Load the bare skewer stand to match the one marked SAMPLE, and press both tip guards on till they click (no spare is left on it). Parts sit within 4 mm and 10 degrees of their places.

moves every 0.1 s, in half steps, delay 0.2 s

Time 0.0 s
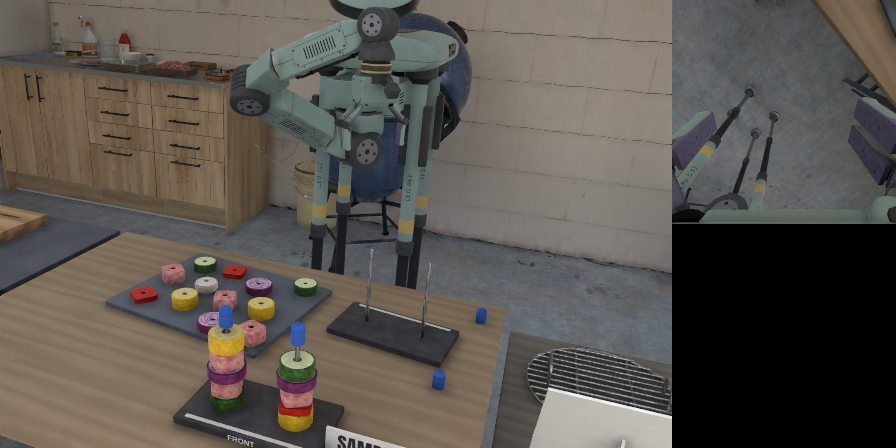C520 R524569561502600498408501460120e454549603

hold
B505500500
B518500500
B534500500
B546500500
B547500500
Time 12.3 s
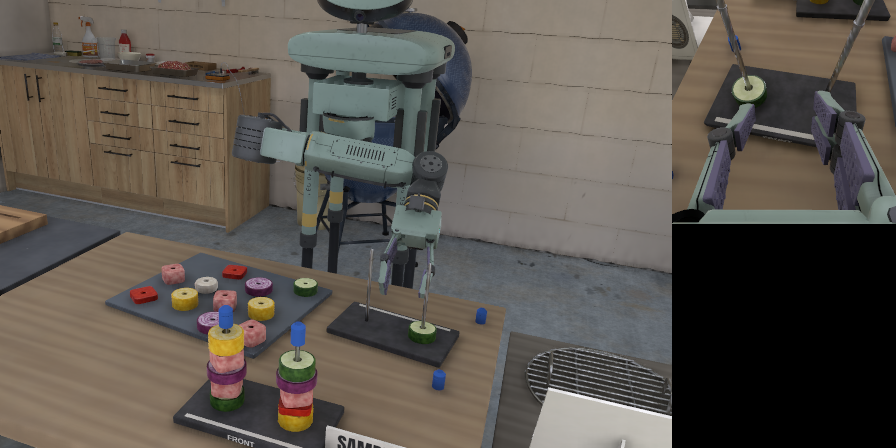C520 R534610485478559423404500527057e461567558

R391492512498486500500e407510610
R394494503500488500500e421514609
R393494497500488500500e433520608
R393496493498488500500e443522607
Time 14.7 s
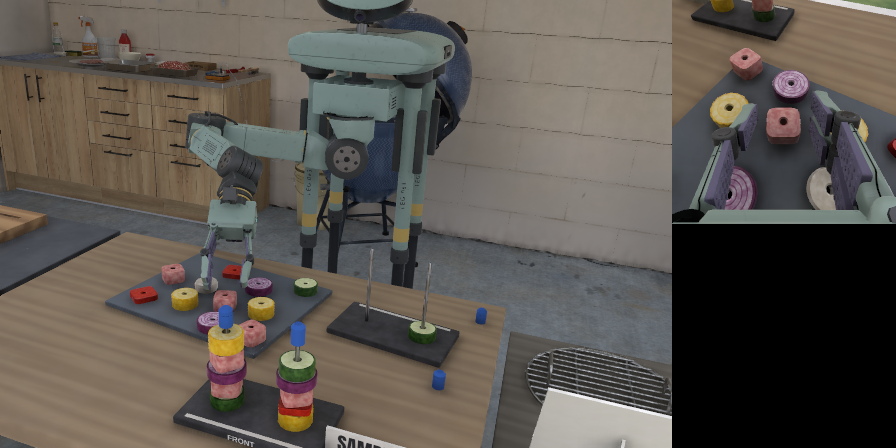C520 R459613486502557418400500498052e424579620

R500518496
R500512498
hold
hold
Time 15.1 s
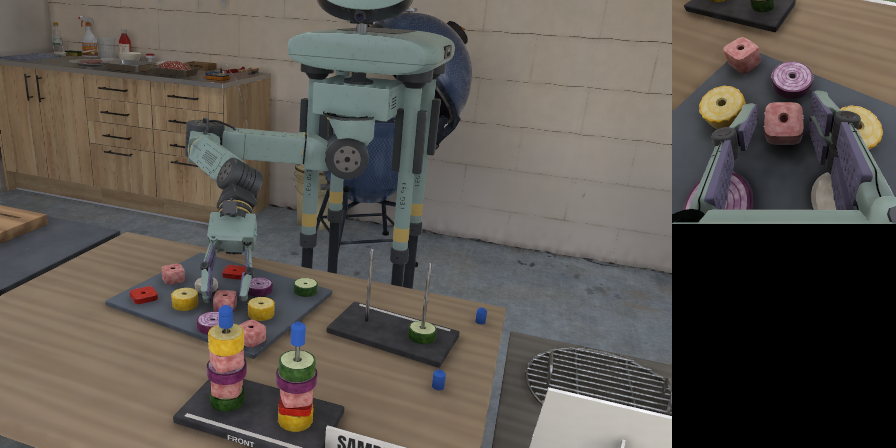C520 R459618484502557418400500498052e424583618

hold
R500500500500498500481
hold
hold
hold
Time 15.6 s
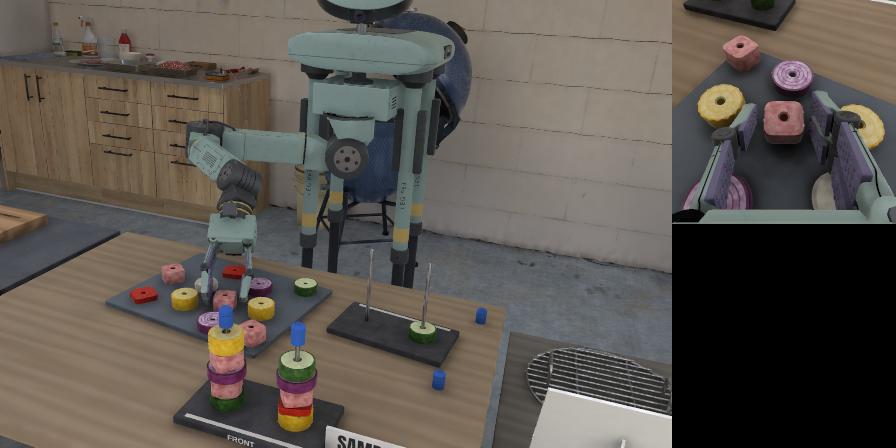C520 R459618484502557418400500497051e424584618

hold
hold
R502488498
R506468497e504472496
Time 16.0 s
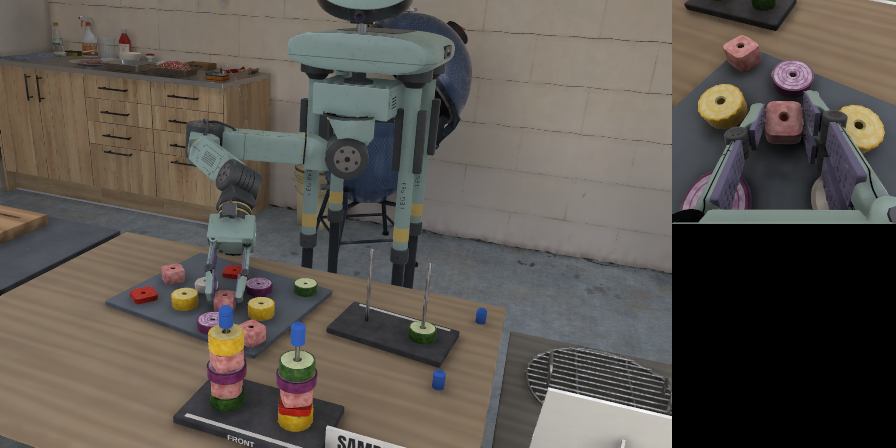C520 R459618484502557418400500497036e424584618

R523446491500502500500
R546432483500506500500
R570432476500510500500
R580442473500512500500
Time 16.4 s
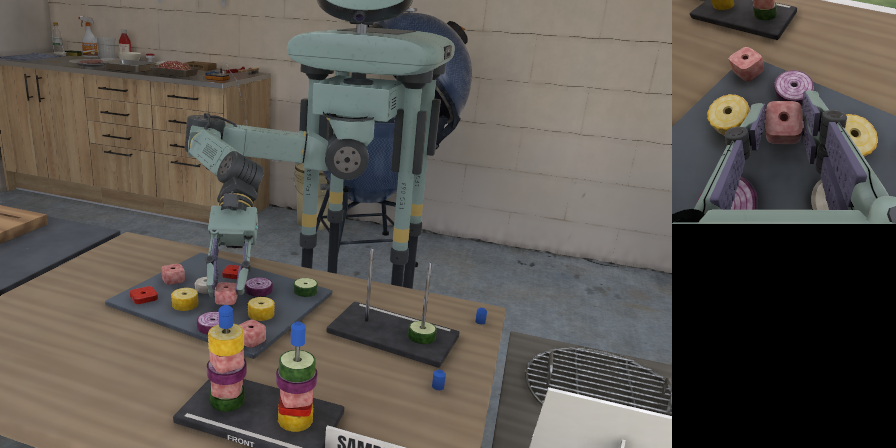C520 R461612483502557418400500498036e424579617

R585448471500514500500
R591450470500514500500e539452415
R594454472498516502500e549448412
R592458474498516502500e557450413
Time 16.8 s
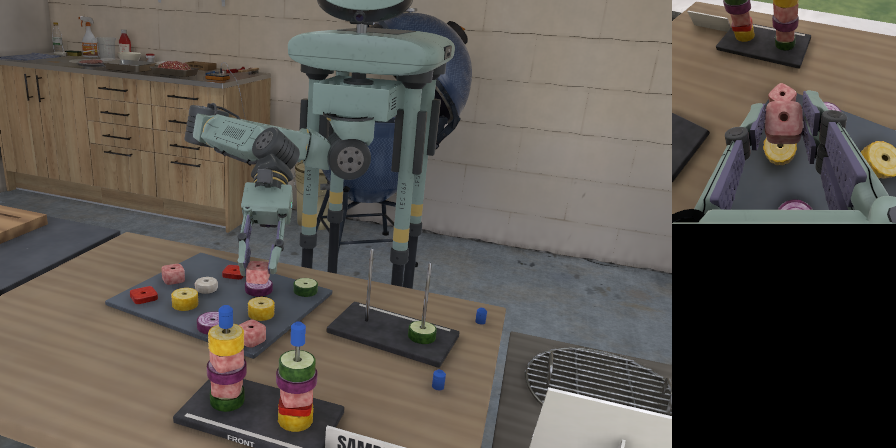C520 R476599478495557418400500506036e429571603

R596460474500518500500e565458411
R596464478500518500500e568486404
R600466479500516500500e574492406
R598468479500516500500e581498409
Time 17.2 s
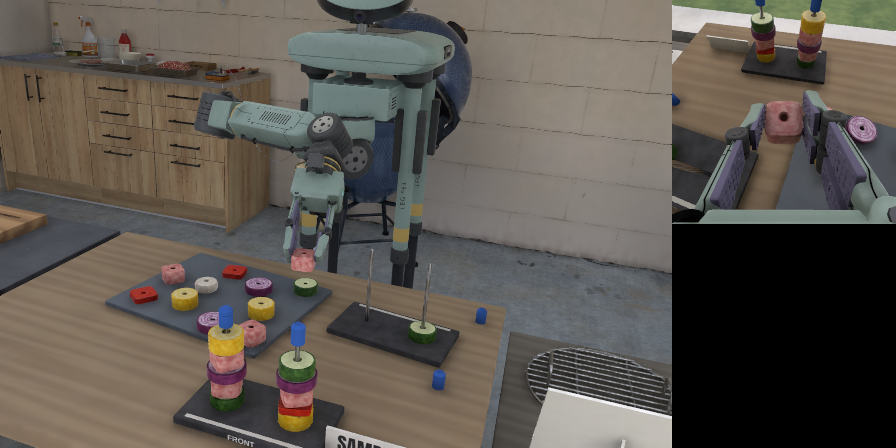C520 R499589471484557419402500520036e444560578

R601470483498516500500e589502412
R601476487498516500500e596492423
R606482491500516500500e602482435
R602488495500514500500
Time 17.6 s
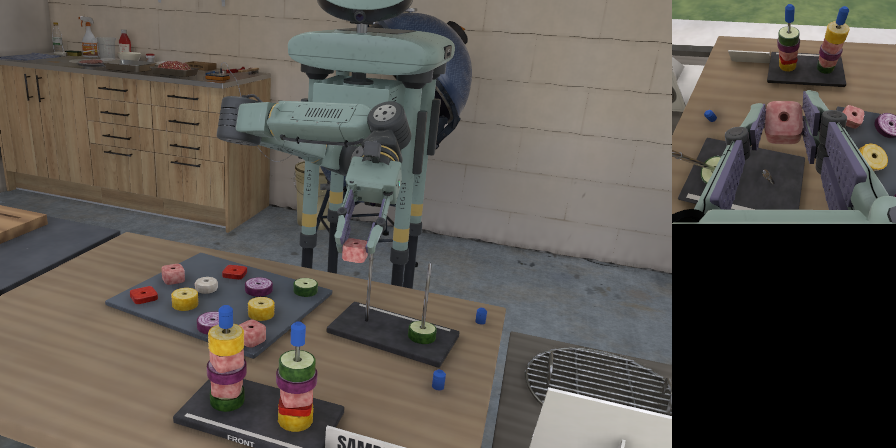C520 R517583467476557421404500529036e456560564

R590496498500510500500
R577502502498508500500
R549504503
R520502502
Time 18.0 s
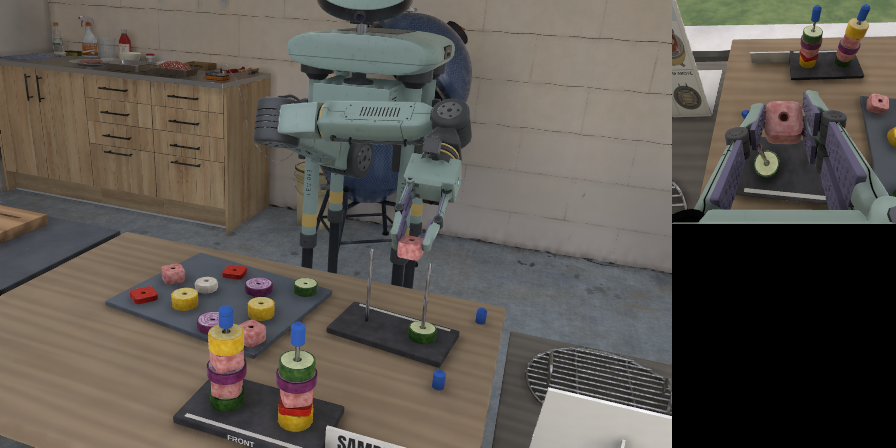C520 R540581465467557425408500540036e481557550

hold
hold
hold
R500506500
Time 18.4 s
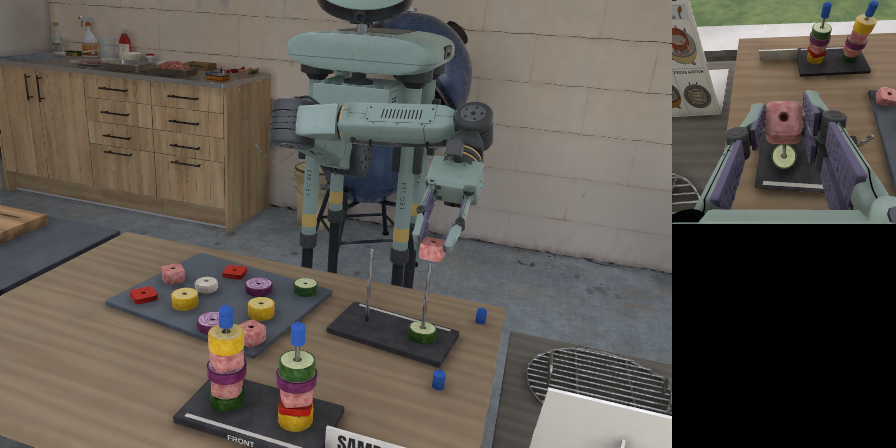C520 R544581466466556425409500541036e483557549

R500512500
R500518500
R500522500
R500526500
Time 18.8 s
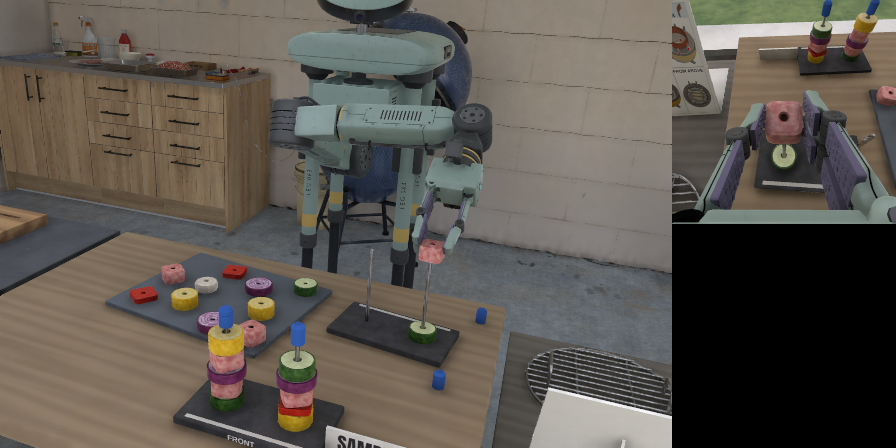C520 R544582466466556425409500541036e483557549

R500532500
R500546500
R498562500
R500568500
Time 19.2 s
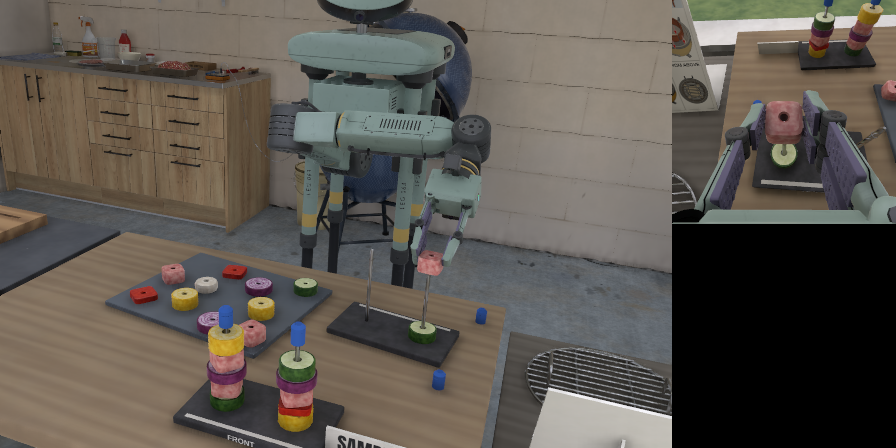C520 R544588466467556424409500541036e482560549

R500568500
R502568502
R500566500502500500500
R500548500
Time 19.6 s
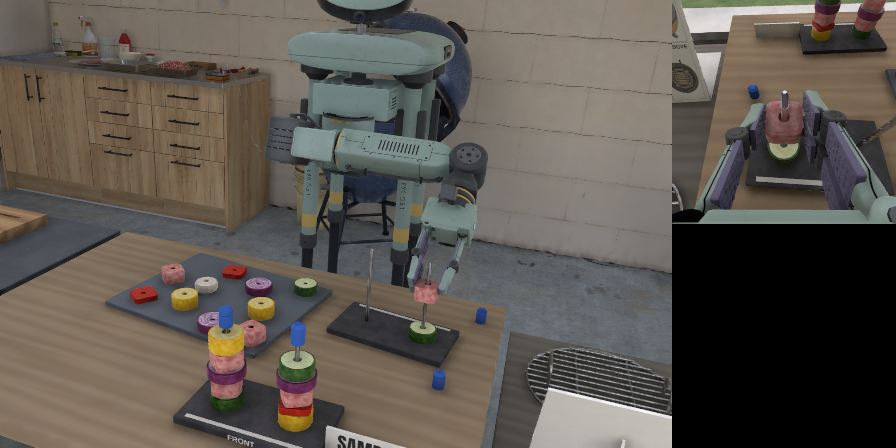C520 R544601466466556424409500541036e481566547

R500530502
R500514502
R500508500
hold
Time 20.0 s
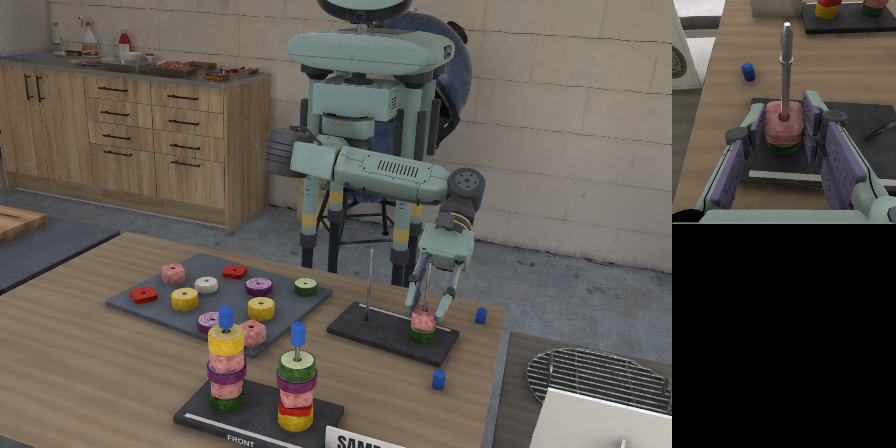C520 R544612466466557425409500541036e481571546

hold
hold
R498500500500500500516
hold
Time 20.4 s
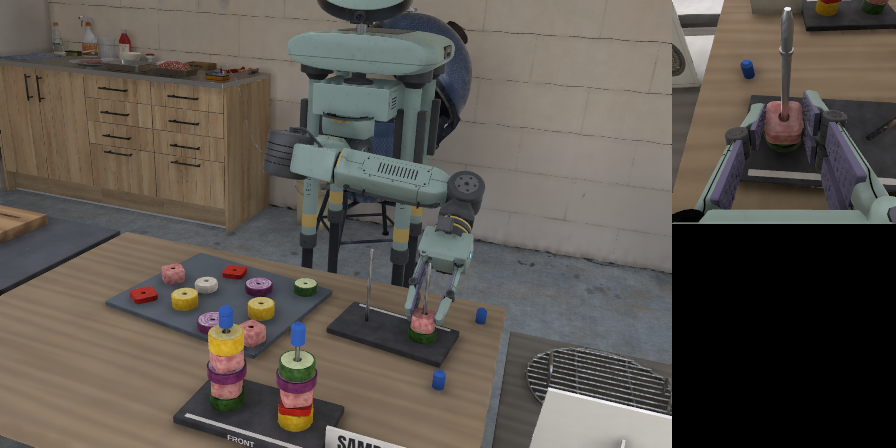C520 R544613466466557425409500541036e481571545

R500500500
hold
hold
hold
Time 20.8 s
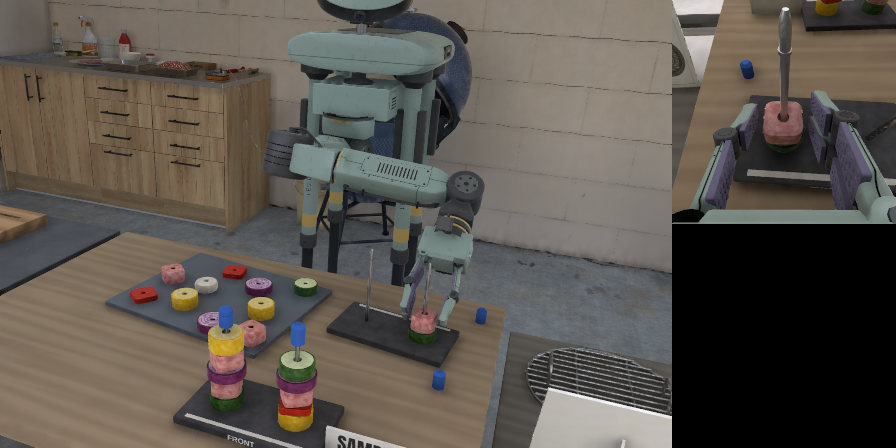C520 R544613466466557425409500541052e481571546

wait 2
R504488522500500500510
R503476546
R483468568500496500500
R456470577500492500500
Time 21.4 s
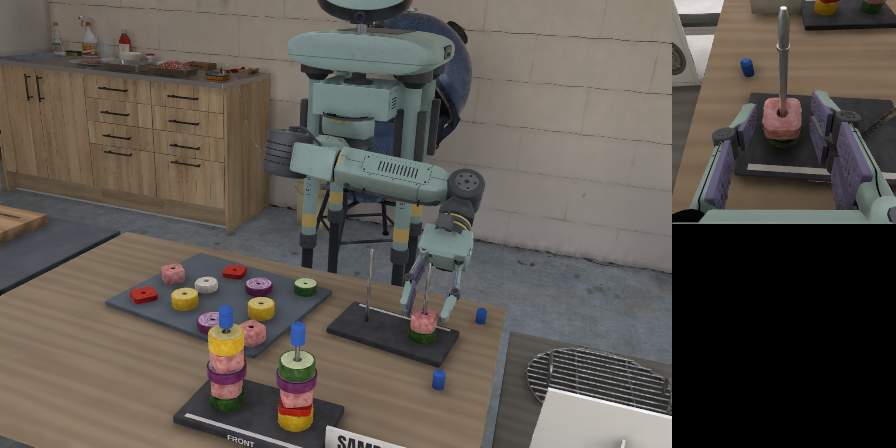C520 R545611469467557425409500541053e481571546

R427474572500490500500
R409482556500490500500
R396490539500488500500
R386494524502488502500
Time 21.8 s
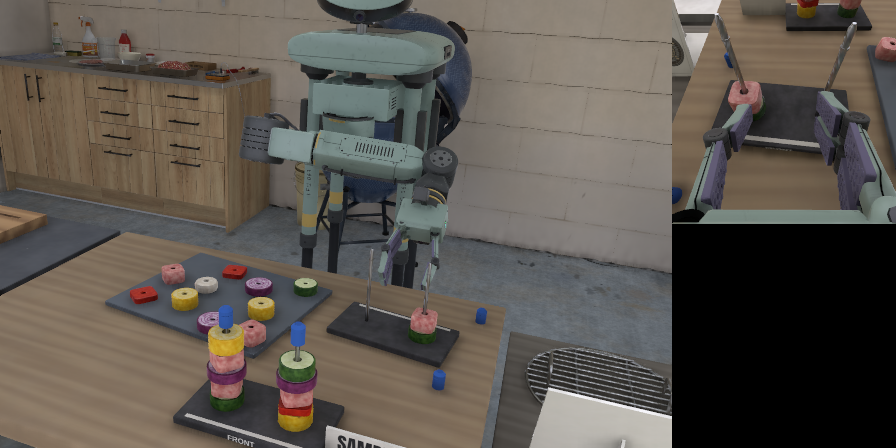C520 R534605484471556423406500535062e468567553

R384498510502488502500
R385500500500488500500
R387504492500488500500
R388506486500488500500e434524602
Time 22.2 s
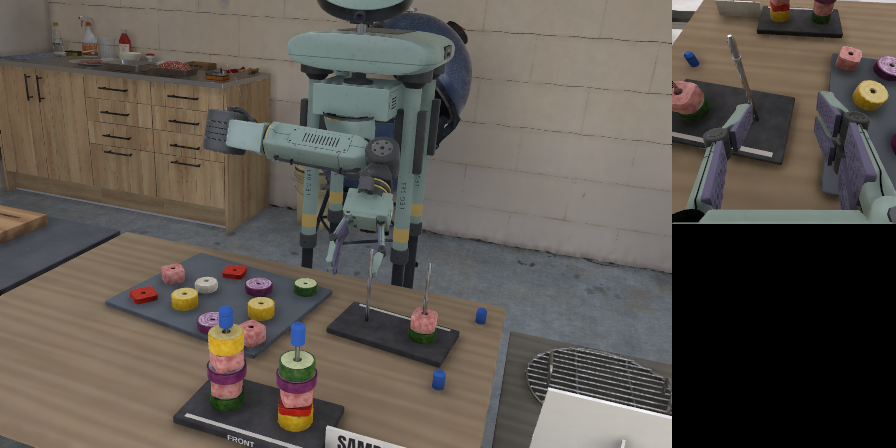C520 R508605488479557420403500525062e441569578

R391510481500488500500e448524594
R395512479500488500500e460528581
R411514479500492500500e472522561
R432512483500494500500
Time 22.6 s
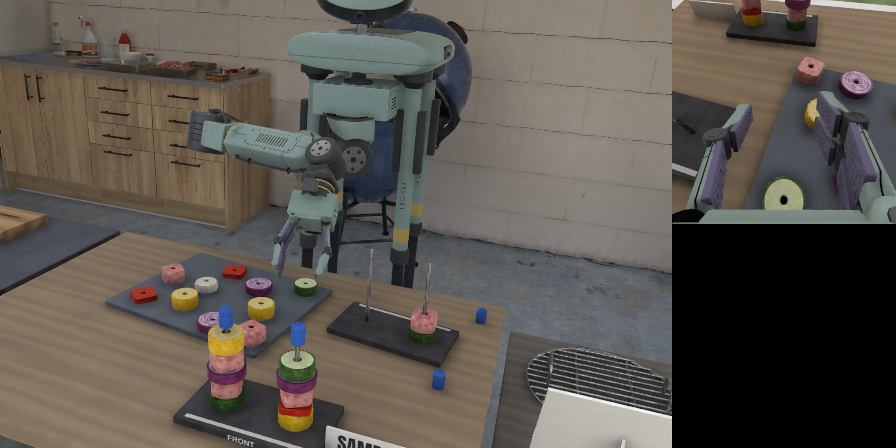C520 R488606486485557419402499518062e431573594

R465508490
hold
hold
hold
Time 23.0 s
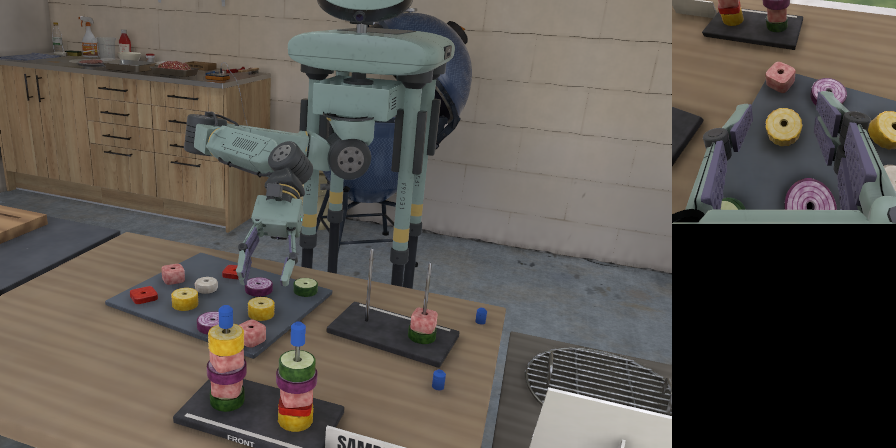C520 R476608483488557419401499514062e427577604

R500500500
R500502500
R500512496
R497524492
R497532490
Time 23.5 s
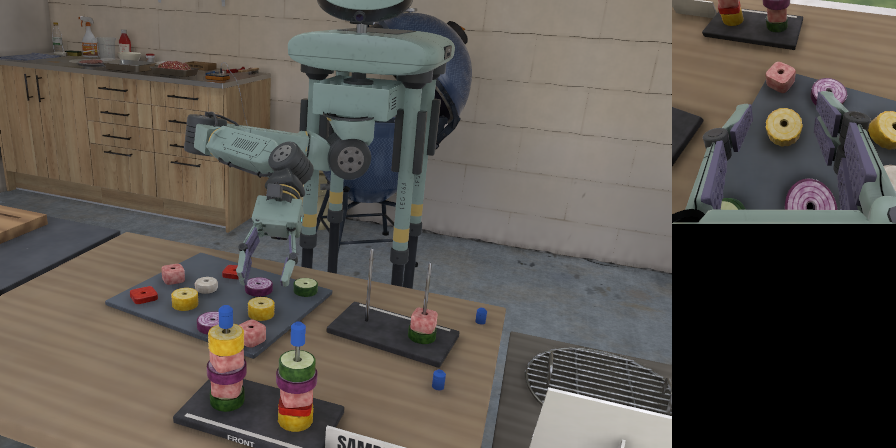C520 R476608483488557419401499514062e427577603

R499534490
R499530492
R499524492
R499516494
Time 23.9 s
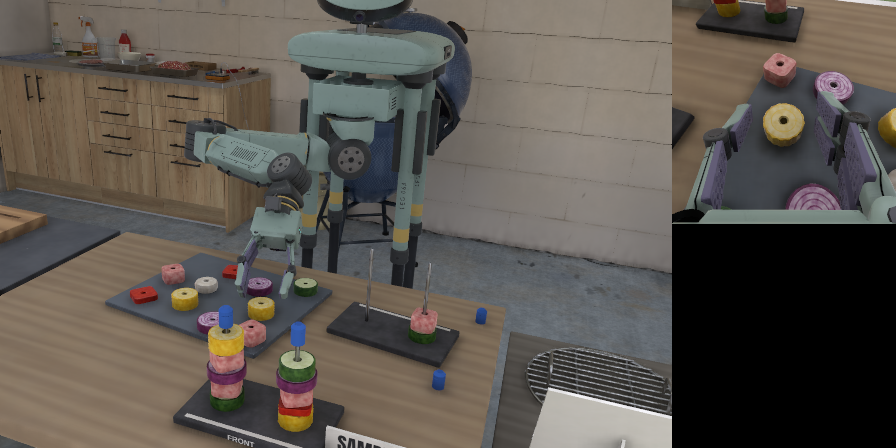C520 R476614481488557419401499514062e427581602

R500510498
R500504500
hold
hold
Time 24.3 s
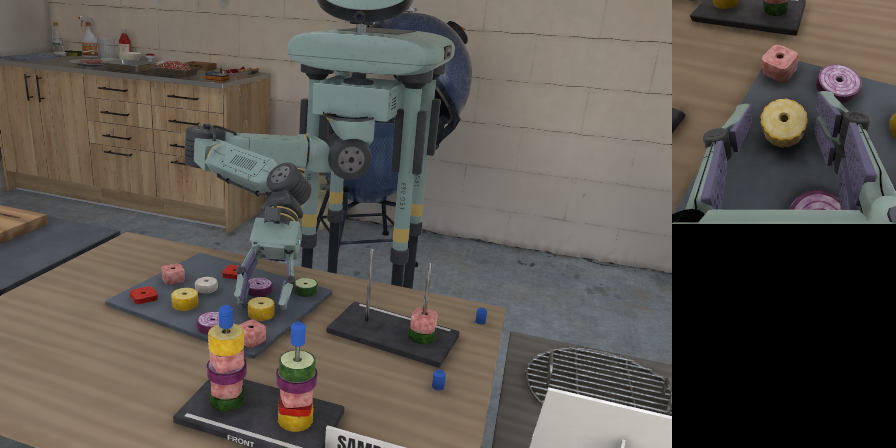C520 R476618480488557419401499514062e427584601

R500500500500500498478
hold
hold
hold
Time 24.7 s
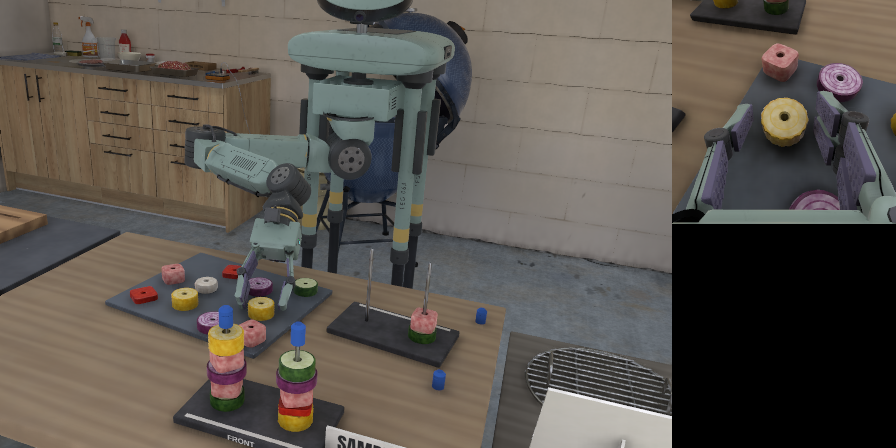C520 R476618480489557419401500514058e427584601

hold
hold
hold
hold
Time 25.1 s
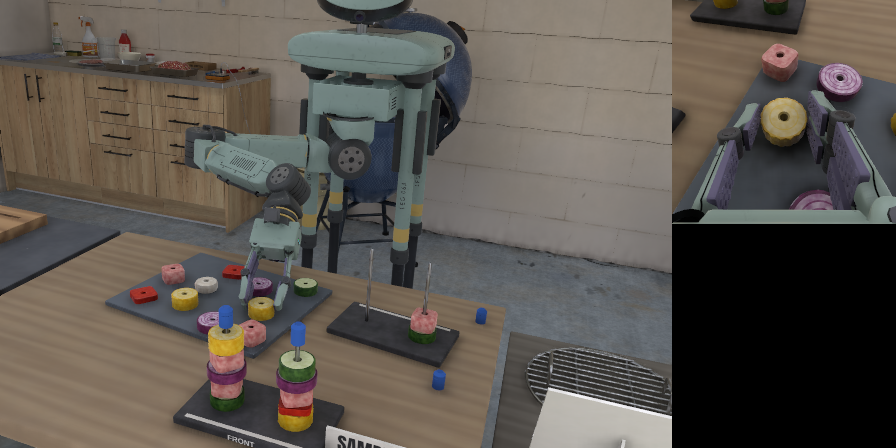C520 R476618480489557419401500514045e427584601

R500488500
R502468500
R514444499e507460491
R530424499500498502500e512446485
R548414497500494502500e518446476
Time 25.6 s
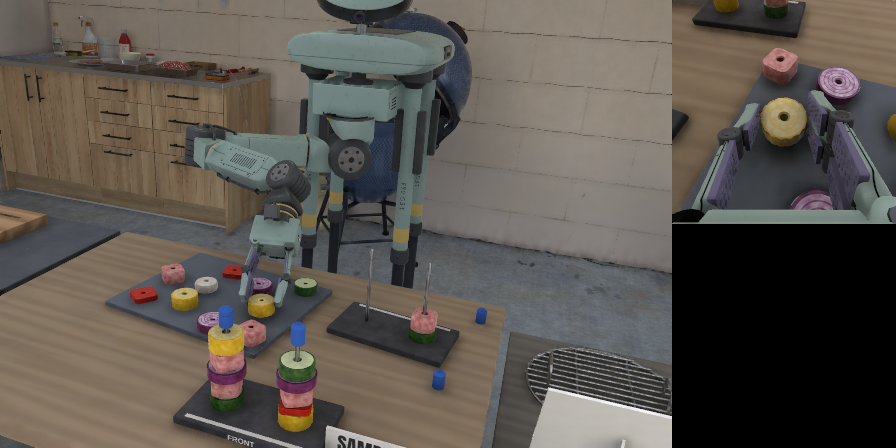C520 R476615480489557419401500514045e427582601

R558414498500492500500e520448476
R566422499500492498500e523450471
R574426498498492500500
R580434497498490500500
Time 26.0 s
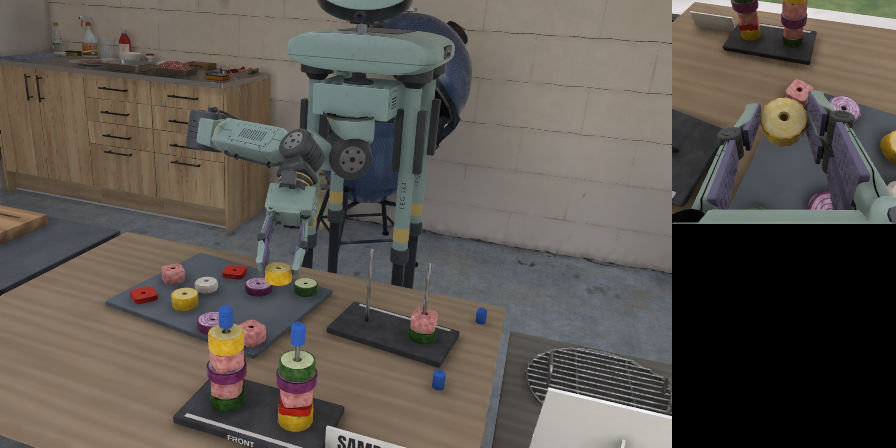C520 R485599479491557418401500511045e430571597

R584442499500490500500
R588454499500490500500
R596466496500492500500
R588482495498494500500
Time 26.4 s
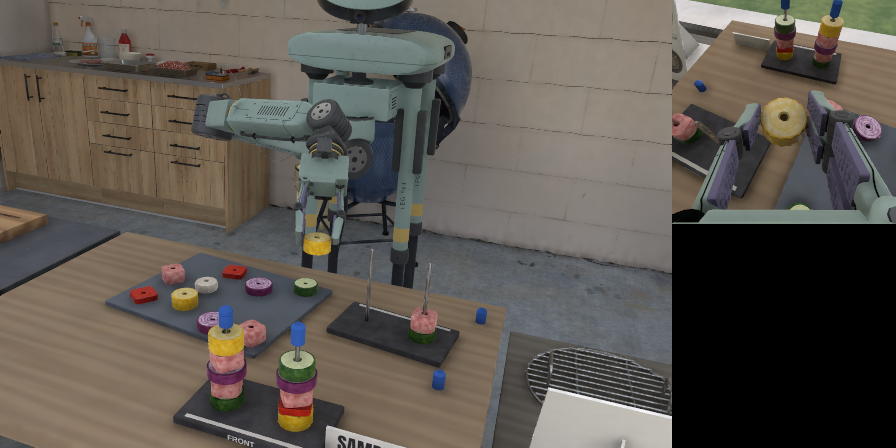C520 R501585479496557418400500504045e436563589

R570498495500494500500
R544504497e519508470
R518504498
hold
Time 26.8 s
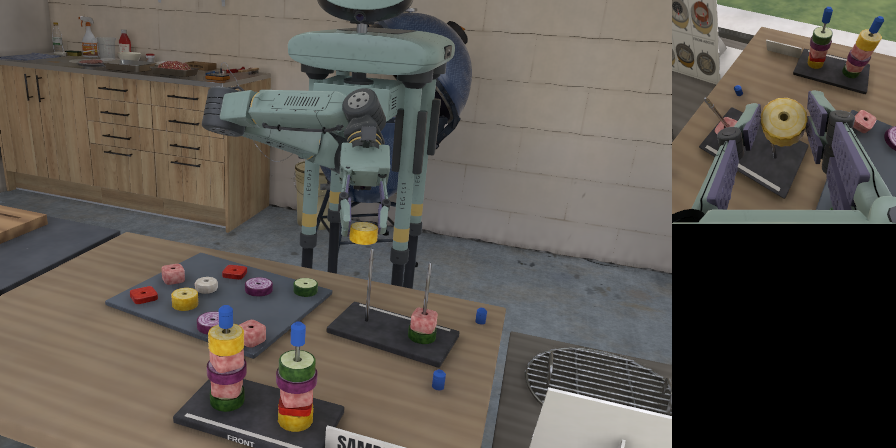C520 R519580478500557418400499499045e445558579

hold
hold
R500506502
R500514502
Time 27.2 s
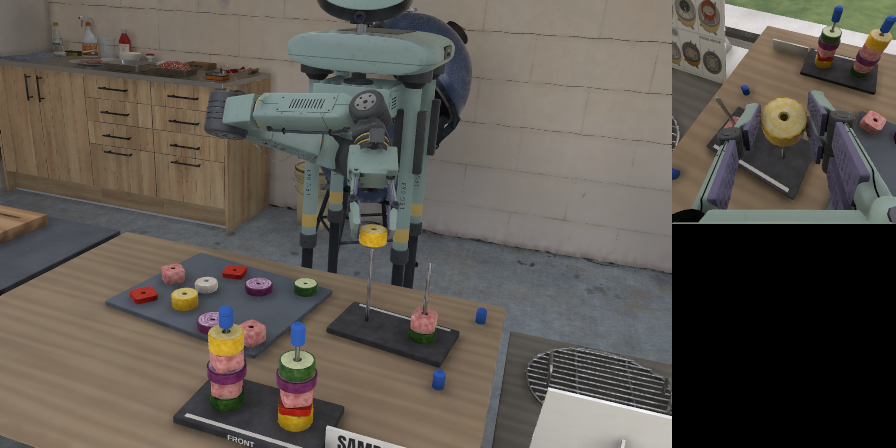C520 R521581477501557418400500499045e445559577

R500520502
R500522500
R500526500
R500536500
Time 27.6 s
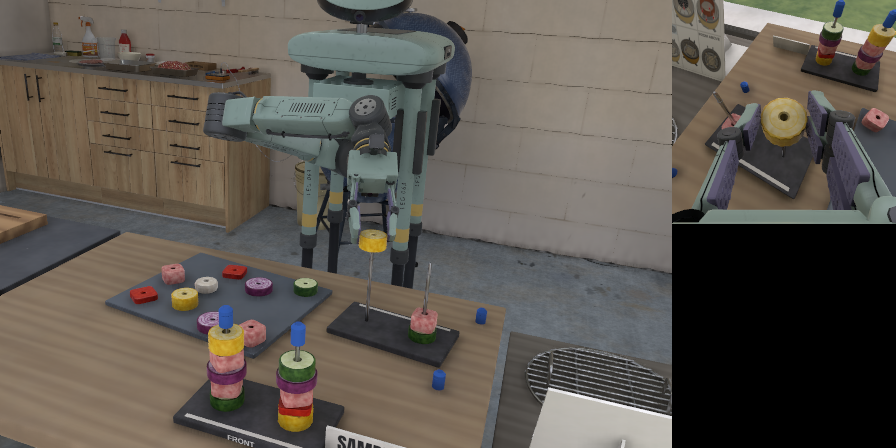C520 R521584478501557418400500499045e445561577

R500554500
R500570500
R500580500
R500582500
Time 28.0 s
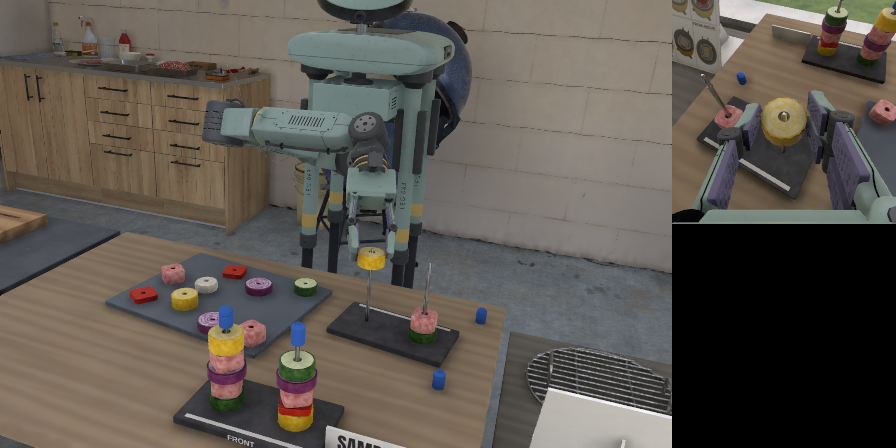C520 R521595478501557418400500499045e444566575

R500582500
R500580500e495542492
R502558502e497530494
R502534502e500516496
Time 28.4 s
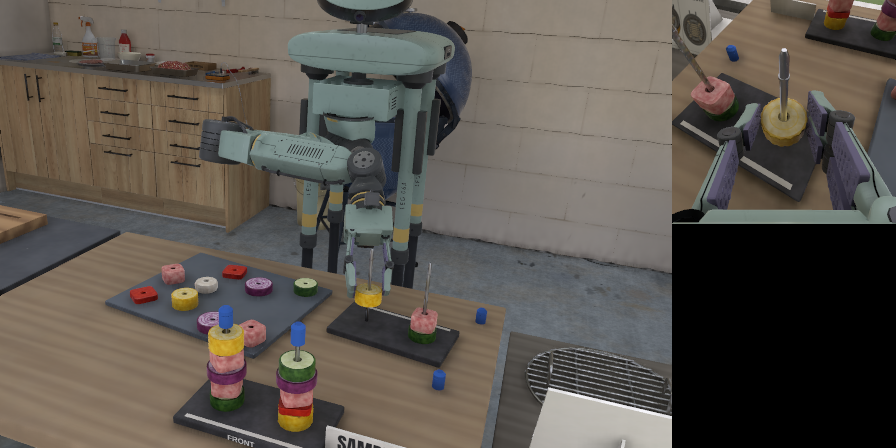C520 R521612477501557418400500499045e442576574

R500516500
R498508500
hold
R500500500
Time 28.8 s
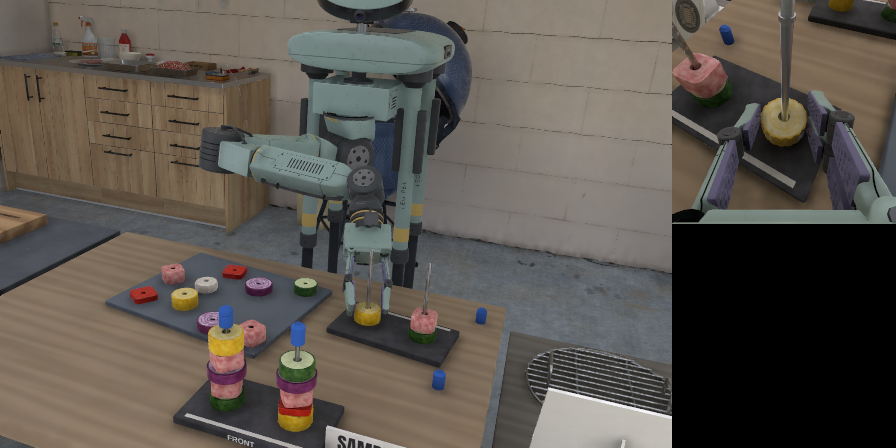C520 R521617478501557418400500499045e442578573

hold
hold
R500500500500500500515
hold
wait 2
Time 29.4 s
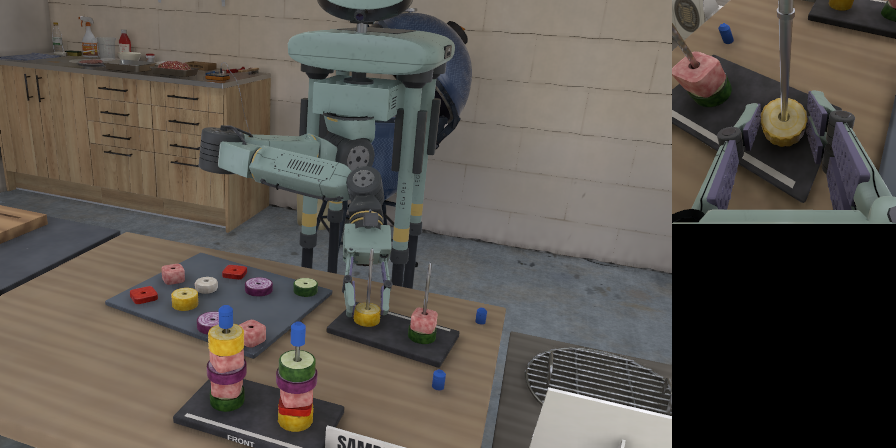C520 R521617478501557418400500499046e442578573

hold
hold
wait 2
R496488519500500500497
R488478539500500500497
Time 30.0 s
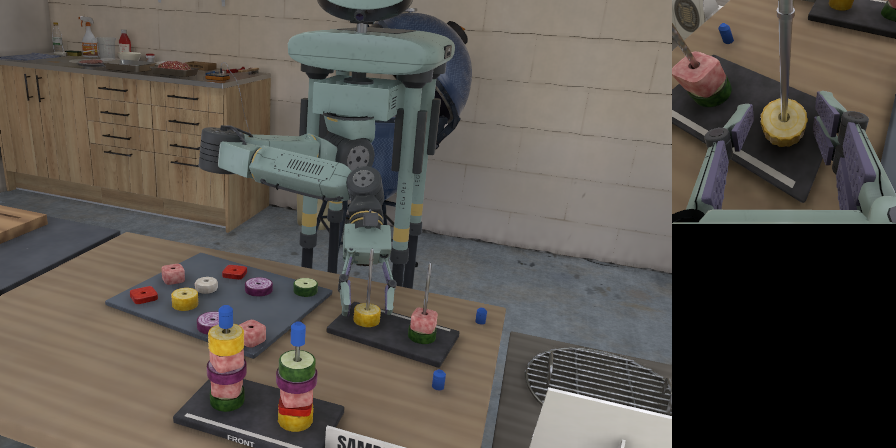C520 R521617478501557418400500499060e442578573

R466470558506502499500
R443470564512506501500
R422476565516508500500e461464583
R412482560520508500500
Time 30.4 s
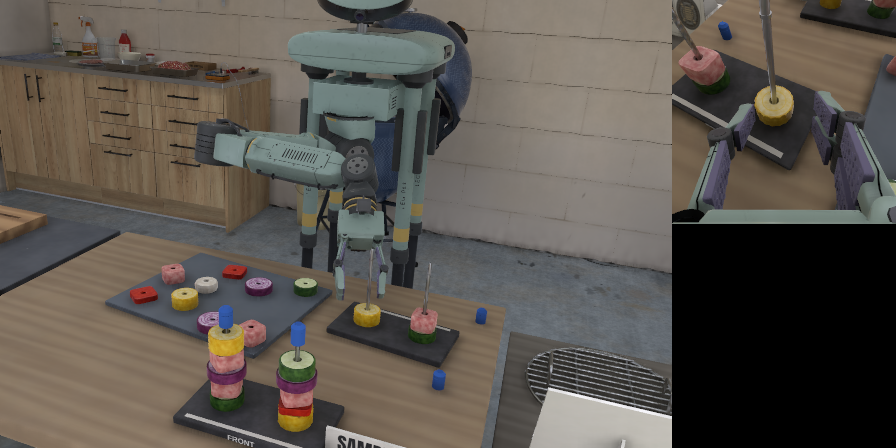C520 R515612488500560420400500500057e437574583

R405488552522508500500
R407492548522508500500
R400494547524510499500
R400496545524508497500
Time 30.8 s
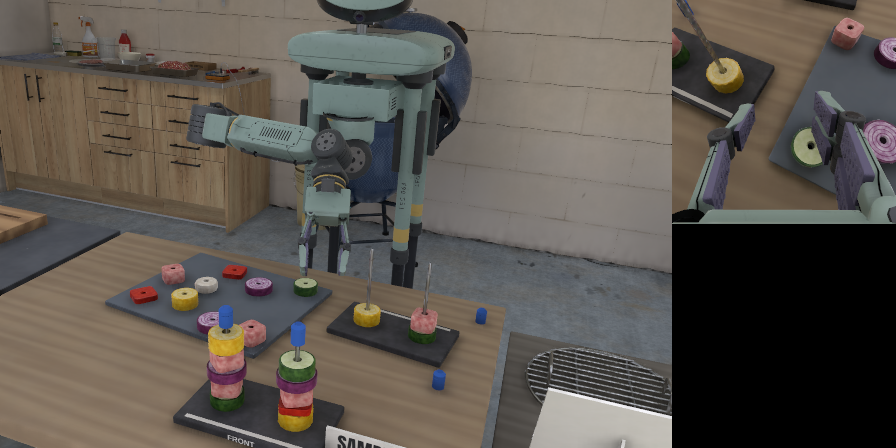C520 R499609499496569428400500505057e431570597

R402498545524508497500
R402500545522508498500
R402500545520508498500
R408502544518508498500
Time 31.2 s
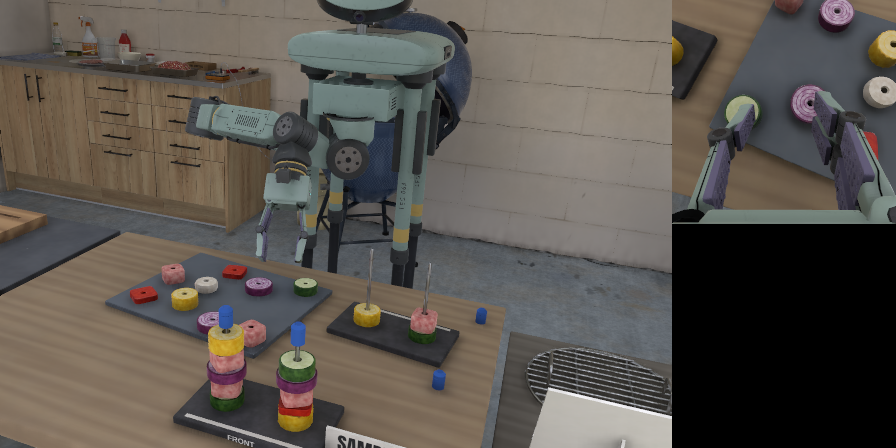C520 R478609509494580441401500511057e427569614

R424504540514506499500
R445504532510504499500
R470502517
hold
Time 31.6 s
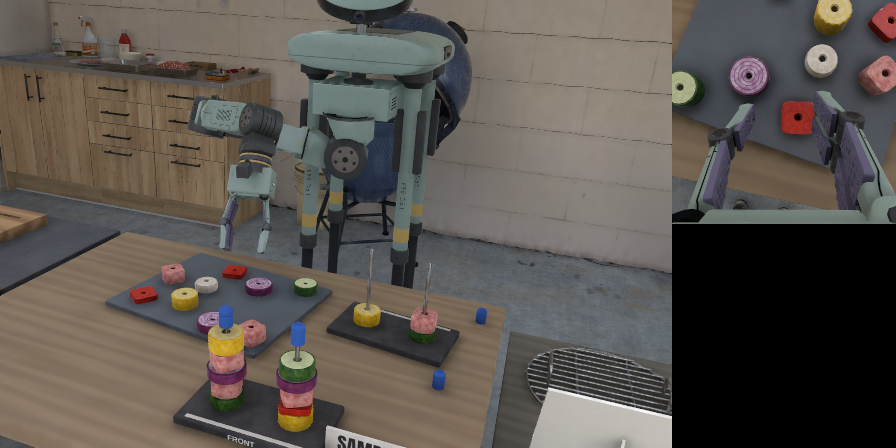C520 R461609518493586450401501516057e425570627

R500502500502500502500
hold
R500502498
R497512494500502500500
